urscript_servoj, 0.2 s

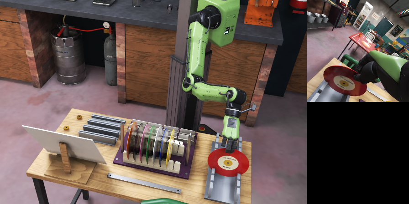R joints 32 34 83 -85 42, 594 -491 985, 6 -11 -99, 60 -79 12, 0, tips 16 41 124, 24 54 125, 6 54 125, -10 40 64. Torso joints 742. Base. Camera 1116 -1383 1956, -60 53 -60, 64 77 4
servoj([0.5630, 0.5978, 1.4505, -1.4904, 0.7335])
rq_move(255)
set_thumb([0.016, 0.041, 0.124])
set_index([0.024, 0.054, 0.125])
set_middle([0.006, 0.054, 0.125])
set_ring([-0.010, 0.040, 0.064])
set_torso([0.742])
set_base([0.000, 0.000, 0.0000])

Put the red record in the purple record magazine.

servoj([0.5909, 0.6176, 1.5027, -1.5413, 0.7193])
set_thumb([0.017, 0.058, 0.118])
set_index([0.022, 0.046, 0.122])
set_middle([0.006, 0.046, 0.122])
set_ring([-0.010, 0.040, 0.061])
set_base([0.000, 0.000, 0.0002])
